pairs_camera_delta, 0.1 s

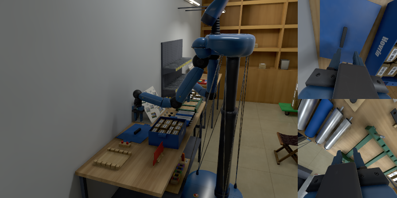R 398 15 2298, 2 95 31, -53 -25 81, 36. L -86 174 1841, 3 95 30, 92 10 -38, 40. Base. Camera 1700, -2 -95 -30

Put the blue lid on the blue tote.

R: position x=+1 y=+0 z=+1 rotation rx=-0.1 ry=+0.0 rz=+0.0 | L: position x=+1 y=-1 z=+1 rotation rx=+0.0 ry=+0.0 rz=+0.1 | base forward=+6 left=+18 turn_left=-3.1
